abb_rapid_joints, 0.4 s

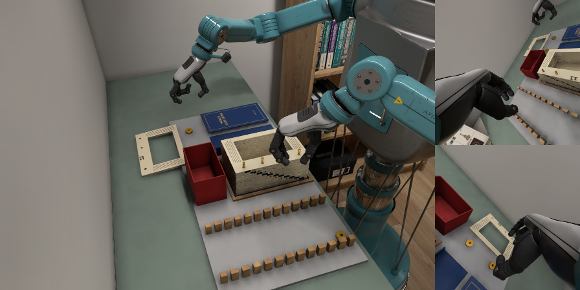R joints 66 34 -49 85 44 -79 31, 613 -219 178, -4 0 -100, 99 10 -4, 34, tips 16 14 111, 15 82 115, 6 44 74. L joints 79 60 -59 117 73 -77 29, 482 230 272, -1 0 -100, -90 43 0, 20, tips 15 -29 124, 24 -64 126, 7 -64 125. Torso joints 358. Base. Camera 756 698 748, -18 -75 -64, -96 28 -5
T_ROB_R: MoveAbsJ [65.9,33.5,-49.0,85.1,44.4,-79.4,31.1], vmax, fine, tool0;
T_ROB_R: g_MoveTo 34.2;
T_ROB_R: Set_thumb [16.2,13.7,111.2];
T_ROB_R: Set_index [15.4,82.0,114.8];
T_ROB_R: Set_middle [5.8,43.7,74.2];
T_ROB_L: MoveAbsJ [79.3,59.7,-58.7,117.2,73.1,-76.9,29.4], vmax, fine, tool0;
T_ROB_L: g_MoveTo 20.4;
T_ROB_L: Set_thumb [14.9,-28.9,124.4];
T_ROB_L: Set_index [24.0,-64.4,125.6];
T_ROB_L: Set_middle [6.8,-64.1,125.1];
Set_torso [358.4];
Set_base [0.0,0.0,0.0];

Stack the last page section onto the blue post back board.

T_ROB_R: MoveAbsJ [64.9,23.3,-51.5,61.3,38.8,-66.5,27.6], vmax, fine, tool0;
T_ROB_R: g_MoveTo 23.4;
T_ROB_R: Set_thumb [16.9,22.3,106.3];
T_ROB_R: Set_index [16.5,73.2,107.1];
T_ROB_R: Set_middle [5.7,43.4,74.4];
T_ROB_L: MoveAbsJ [79.2,59.7,-58.7,117.2,73.1,-76.9,29.3], vmax, fine, tool0;
T_ROB_L: g_MoveTo 20.5;
T_ROB_L: Set_thumb [15.0,-28.7,124.1];
T_ROB_L: Set_index [23.9,-65.0,125.6];
T_ROB_L: Set_middle [6.8,-64.7,125.0];
